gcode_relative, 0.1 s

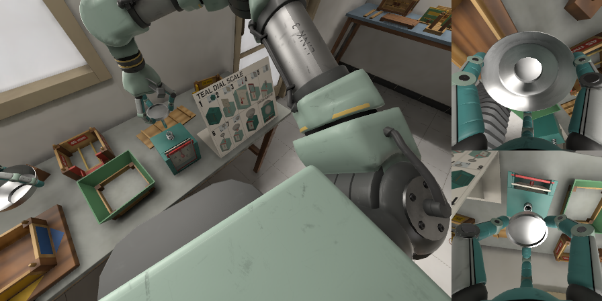R 538 -46 271, 2 -5 -100, 21 98 -4, 66, tips 0 -41 145, 35 20 145, -36 20 145. L 539 417 192, 0 0 -100, 98 20 0, 141, tips 0 83 145, 67 -36 147, -67 -36 147. Base. Camera 88 -32 633, 47 -29 -83, -51 -86 1

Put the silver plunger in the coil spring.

T1 G91 G1 X0.0 Y-1.5 Z0.0 A0.0 B0.0 C0.0 S51.1
T2 G91 G1 X0.0 Y-1.4 Z0.6 A0.0 B0.0 C0.0 S125.8
